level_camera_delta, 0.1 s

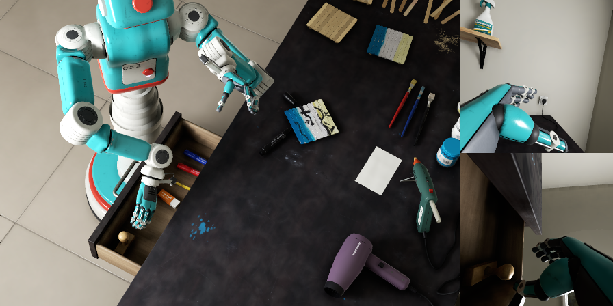R -124 1658 799, -48 79 -38, 23 -30 -93, 41, tips 9 5 82, 14 57 83, 3 57 83, -8 57 81, -19 58 72. L 92 1324 909, -15 23 -96, -89 39 23, 63, tips 10 8 81, 14 -69 82, 3 -70 83, -8 -70 80, -19 -69 68. Camera 1768, 5 86 51, 100 -6 0

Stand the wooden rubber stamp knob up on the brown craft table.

R496504498500500500501t500500500i500500500m500500500r500501500 L500500500500500500500
